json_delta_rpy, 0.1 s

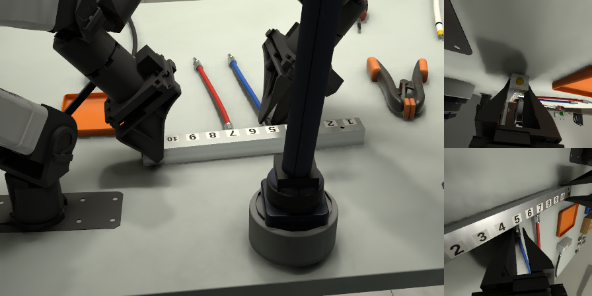R 218 5 22, -6 58 -81, -10 80 58, 18. L 164 164 17, 7 -62 -78, 99 12 0, 30. Camera -638 103 578, 82 -3 -58, -4 -100 -1

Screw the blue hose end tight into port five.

{"right": {"position": {"x": -1.0, "y": -1.8, "z": -0.4}, "rotation": {"roll": 6.7, "pitch": 0.8, "yaw": 0.3}, "grip": 0.25}, "left": {"grip": 0.26}}
